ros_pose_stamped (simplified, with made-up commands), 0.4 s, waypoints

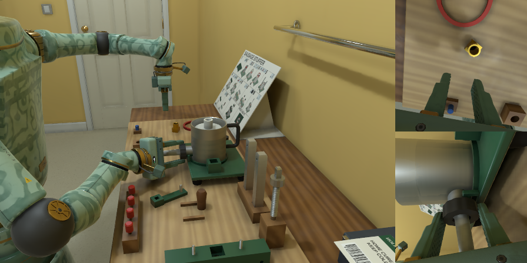R 542 -1 68, 84 53 -15, 1 -28 -96, 46. L 520 300 113, -1 0 -100, -1 -100 0, 30. Base. Camera 471 -819 485, 14 91 -39, 99 -15 -1
right_pose: {position: {x: 0.5418, y: -0.0007, z: 0.0677}, orientation: {x: -0.704, y: 0.282, z: -0.382, w: 0.529}}
right_gripper: {position: 0.0462}
left_pose: {position: {x: 0.5199, y: 0.2998, z: 0.1135}, orientation: {x: -1.000, y: 0.006, z: 0.003, w: 0.000}}
left_gripper: {position: 0.0303}
base: {forward: 0.0000, left: 0.0000, turn_left: 0.000}

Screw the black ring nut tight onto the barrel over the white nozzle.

right_pose: {position: {x: 0.5425, y: -0.0008, z: 0.0676}, orientation: {x: -0.706, y: 0.281, z: -0.384, w: 0.525}}
right_gripper: {position: 0.0572}
left_pose: {position: {x: 0.5200, y: 0.2998, z: 0.1134}, orientation: {x: -1.000, y: 0.006, z: 0.003, w: 0.000}}
base: {forward: 0.0000, left: -0.0001, turn_left: 0.000}
